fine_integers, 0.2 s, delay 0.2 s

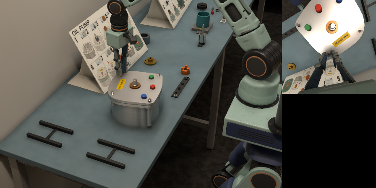R 567 -19 155, 0 -1 -100, 20 98 -1, 21. Base. Camera -125 1283 1101, 34 -73 -59, -91 -42 -1
56674,-1949,15459,-3128,-31218,88,2117,0,0,0

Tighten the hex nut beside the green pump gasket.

56665,-1945,15421,-2328,-31260,3,722,0,-23,0
